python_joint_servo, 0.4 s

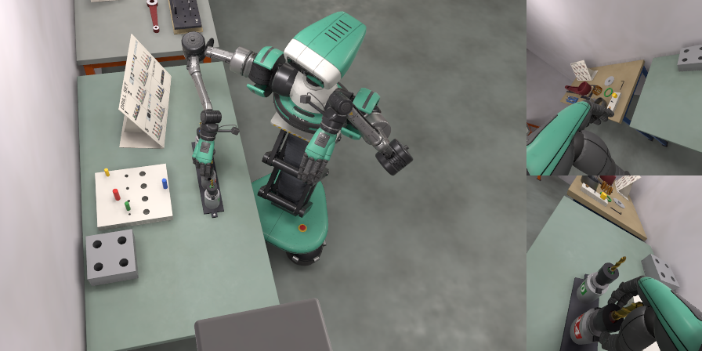R joints 119 88 -124 136 -120 53 -138, 403 -247 138, 0 0 -100, 96 26 0, 39, tips 15 18 124, 24 73 125, 7 71 125, -10 40 66, -22 39 60. L joints 119 38 -58 92 81 -115 50, 438 154 539, 0 0 -100, -100 0 0, 96, tips 15 12 123, 21 -106 124, 4 -106 125, -13 -107 122, -28 -104 102. Torso joints 313. Base. Camera 1299 337 1834, -49 -19 -85, -47 88 8
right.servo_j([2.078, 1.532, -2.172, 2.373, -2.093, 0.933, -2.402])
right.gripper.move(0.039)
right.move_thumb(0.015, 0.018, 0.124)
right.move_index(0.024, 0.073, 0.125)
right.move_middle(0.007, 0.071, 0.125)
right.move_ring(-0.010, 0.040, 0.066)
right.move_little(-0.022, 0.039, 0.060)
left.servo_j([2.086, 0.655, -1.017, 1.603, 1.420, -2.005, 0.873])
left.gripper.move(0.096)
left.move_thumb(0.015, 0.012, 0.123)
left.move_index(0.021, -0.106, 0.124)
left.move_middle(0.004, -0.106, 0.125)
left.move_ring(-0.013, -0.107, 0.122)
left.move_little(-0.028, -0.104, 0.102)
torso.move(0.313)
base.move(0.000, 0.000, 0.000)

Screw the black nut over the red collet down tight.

right.servo_j([2.068, 1.514, -2.168, 2.386, -2.148, 0.971, -2.285])
right.gripper.move(0.019)
right.move_thumb(0.018, 0.052, 0.114)
right.move_index(0.022, 0.057, 0.121)
right.move_middle(0.006, 0.057, 0.120)
right.move_ring(-0.010, 0.040, 0.061)
right.move_little(-0.020, 0.039, 0.055)
left.servo_j([2.085, 0.655, -1.017, 1.601, 1.419, -2.004, 0.871])
